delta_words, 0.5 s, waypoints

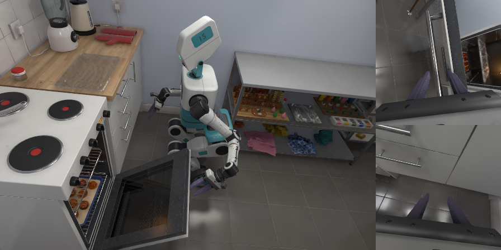R -191 1249 1479, -48 87 -3, -5 0 100, 60. L 139 1144 717, -75 64 -17, -66 -75 2, 55. Base. Camera 1669, 7 67 74, 99 -10 0

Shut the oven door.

R right 0 tipaway 0 L left 98 up 91 away 2 tipnear 1 tipright 1 open 5 B500500500
